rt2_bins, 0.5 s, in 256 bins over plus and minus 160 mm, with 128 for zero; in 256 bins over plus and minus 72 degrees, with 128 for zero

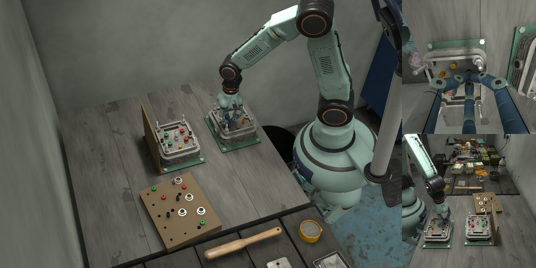R 276 -201 105, -1 1 -100, 83 -56 -1, 7, tips 0 -11 146, 11 6 146, -9 6 146. Base. Camera 791 885 1287, -24 -64 -73, -94 34 1

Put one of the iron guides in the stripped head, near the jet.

0 127 129 123 127 128 128 255 128 128 128 128 128 128 128 128 128 128 128 128
